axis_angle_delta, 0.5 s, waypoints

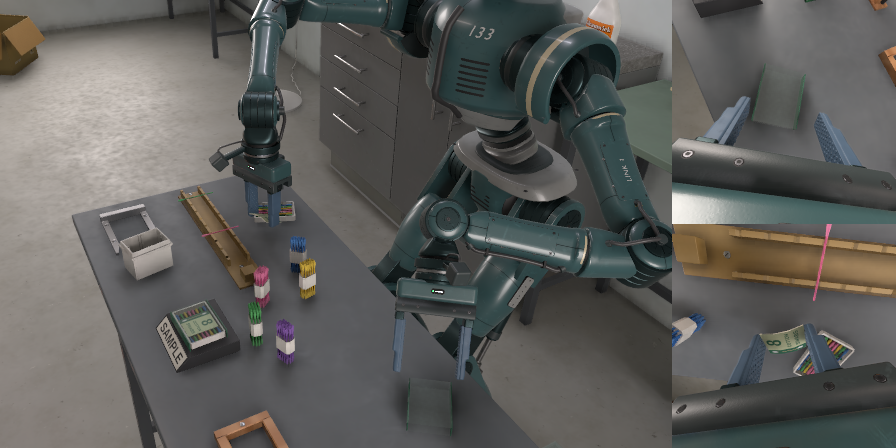R 513 -32 51, 3 5 -100, 32 -95 -4, 47. L 468 432 50, 40 50 -77, 81 -59 3, 78. Base. Camera 920 930 734, -42 -71 -56, -87 49 3

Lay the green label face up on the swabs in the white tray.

right position: -2.3 -3.1 -0.2; rotation: -0.06 0.16 -0.99 20.6; gripper: 4.7
left position: 0.0 0.0 0.0
base: 0.0 0.0 0.0
